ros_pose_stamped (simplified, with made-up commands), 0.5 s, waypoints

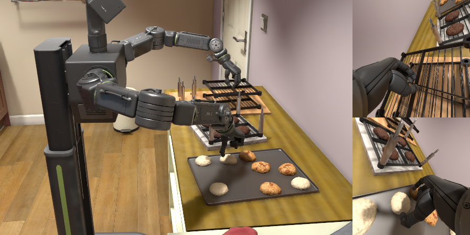R 511 -159 905, 0 0 -100, 69 73 0, 43, tips 12 1 99, 12 77 100, 5 37 62, -8 34 56, -18 32 50. L 594 383 962, 0 0 -100, -83 56 0, 10, tips 12 -26 104, 20 -48 105, 6 -48 105, -8 -33 50, -18 -33 45. Camera 319 -1362 1551, 0 92 -39, 100 -1 -1
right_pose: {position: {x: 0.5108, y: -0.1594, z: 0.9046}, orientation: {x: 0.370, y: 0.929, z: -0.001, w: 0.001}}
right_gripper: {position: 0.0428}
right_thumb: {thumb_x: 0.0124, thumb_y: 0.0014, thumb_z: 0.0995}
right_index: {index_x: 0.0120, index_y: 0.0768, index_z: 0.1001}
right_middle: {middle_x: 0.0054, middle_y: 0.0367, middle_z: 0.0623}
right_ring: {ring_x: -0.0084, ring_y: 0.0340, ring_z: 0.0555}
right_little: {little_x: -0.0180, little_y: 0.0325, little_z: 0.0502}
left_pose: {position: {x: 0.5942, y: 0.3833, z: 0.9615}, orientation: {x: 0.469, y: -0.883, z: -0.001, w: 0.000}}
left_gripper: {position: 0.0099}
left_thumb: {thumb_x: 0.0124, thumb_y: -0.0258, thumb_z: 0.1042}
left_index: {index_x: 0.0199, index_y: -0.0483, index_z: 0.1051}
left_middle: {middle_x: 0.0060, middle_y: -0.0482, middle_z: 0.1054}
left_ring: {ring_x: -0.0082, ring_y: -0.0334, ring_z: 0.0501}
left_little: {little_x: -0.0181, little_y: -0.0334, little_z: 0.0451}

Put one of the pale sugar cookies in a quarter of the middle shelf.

right_pose: {position: {x: 0.5104, y: -0.1602, z: 0.9046}, orientation: {x: 0.366, y: 0.931, z: 0.000, w: -0.001}}
right_gripper: {position: 0.0425}
right_thumb: {thumb_x: 0.0123, thumb_y: 0.0014, thumb_z: 0.0997}
right_index: {index_x: 0.0121, index_y: 0.0758, index_z: 0.0995}
right_middle: {middle_x: 0.0054, middle_y: 0.0367, middle_z: 0.0619}
right_ring: {ring_x: -0.0086, ring_y: 0.0341, ring_z: 0.0548}
right_little: {little_x: -0.0178, little_y: 0.0325, little_z: 0.0503}
left_pose: {position: {x: 0.5776, y: 0.3070, z: 1.0526}, orientation: {x: 0.470, y: -0.883, z: 0.003, w: 0.002}}
left_gripper: {position: 0.0000}
left_thumb: {thumb_x: 0.0137, thumb_y: -0.0381, thumb_z: 0.1005}
left_index: {index_x: 0.0189, index_y: -0.0433, index_z: 0.1032}
left_middle: {middle_x: 0.0049, middle_y: -0.0417, middle_z: 0.1020}
left_ring: {ring_x: -0.0082, ring_y: -0.0344, ring_z: 0.0481}
left_little: {little_x: -0.0179, little_y: -0.0338, little_z: 0.0443}
